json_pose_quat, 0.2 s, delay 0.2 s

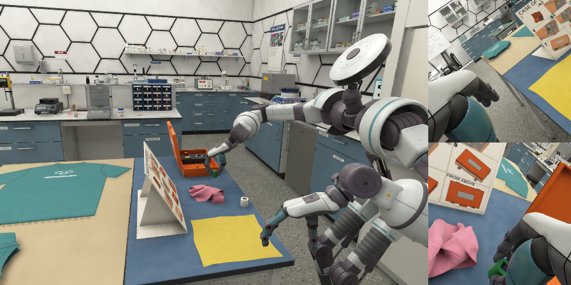R 666 -286 882, 1 1 -100, 90 -44 1, 20, tips 21 39 152, 30 80 154, 5 79 153. L 590 442 969, 18 -3 -98, -97 14 -18, 119, tips 22 14 152, 30 -130 154, 6 -130 154. Base. Camera 931 1057 1445, -18 -94 -28, -98 18 3
{"right": {"position": [0.666, -0.286, 0.882], "rotation": [0.001, 0.849, 0.528, 0.006], "gripper": 0.020, "thumb": [0.021, 0.039, 0.152], "index": [0.030, 0.080, 0.154], "middle": [0.005, 0.079, 0.153]}, "left": {"position": [0.590, 0.442, 0.969], "rotation": [0.057, -0.652, 0.753, -0.069], "gripper": 0.119, "thumb": [0.022, 0.014, 0.152], "index": [0.030, -0.130, 0.154], "middle": [0.006, -0.130, 0.154]}, "base": [0.000, 0.000, 0.000]}

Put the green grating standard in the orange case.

{"right": {"position": [0.670, -0.365, 0.919], "rotation": [0.000, 0.849, 0.528, 0.006], "gripper": 0.005, "thumb": [0.025, 0.068, 0.141], "index": [0.029, 0.058, 0.146], "middle": [0.006, 0.070, 0.150]}, "left": {"position": [0.590, 0.442, 0.970]}}
